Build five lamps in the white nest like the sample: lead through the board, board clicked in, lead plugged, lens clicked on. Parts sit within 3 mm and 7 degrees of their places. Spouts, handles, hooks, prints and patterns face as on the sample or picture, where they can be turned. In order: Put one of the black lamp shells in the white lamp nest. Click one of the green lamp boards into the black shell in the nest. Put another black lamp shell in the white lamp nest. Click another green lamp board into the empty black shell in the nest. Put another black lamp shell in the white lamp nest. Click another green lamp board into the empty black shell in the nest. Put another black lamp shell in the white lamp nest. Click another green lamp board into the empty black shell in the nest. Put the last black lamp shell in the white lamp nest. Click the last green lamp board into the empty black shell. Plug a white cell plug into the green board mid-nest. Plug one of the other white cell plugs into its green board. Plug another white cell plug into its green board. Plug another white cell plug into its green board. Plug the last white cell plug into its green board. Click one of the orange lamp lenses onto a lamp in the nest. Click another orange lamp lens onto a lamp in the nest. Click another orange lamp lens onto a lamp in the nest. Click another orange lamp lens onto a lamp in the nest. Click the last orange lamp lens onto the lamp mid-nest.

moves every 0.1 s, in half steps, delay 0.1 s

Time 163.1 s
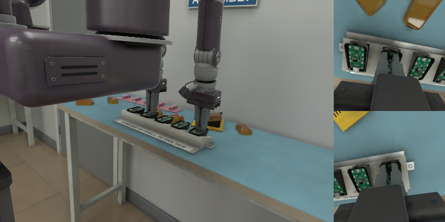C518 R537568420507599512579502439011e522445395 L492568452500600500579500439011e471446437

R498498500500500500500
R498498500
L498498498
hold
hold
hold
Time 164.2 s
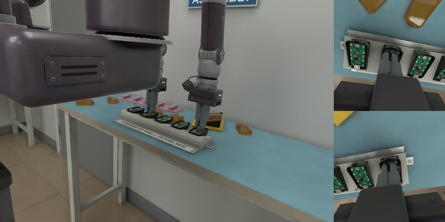C518 R536567419495600494579500439005e523447397 L492567451498600499579501439005e471445436

R498498498496500504500
hold
R498498498
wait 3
L500498500
hold
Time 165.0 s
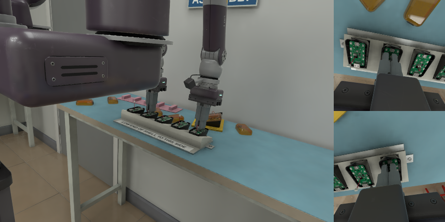C518 R536567419494599492579500439005e524447398 L492567451497600498579501439005e471445436

hold
L498500500
hold
R498500498
R498504498 L498502498
R498506498 L496506498
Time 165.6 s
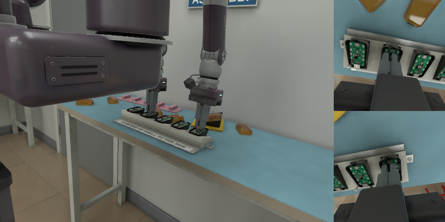C518 R536567419494599492579500439005e524448398 L492567451498600498579501439005e471445436

R498506498 L498506498
L498504500
hold
hold
hold
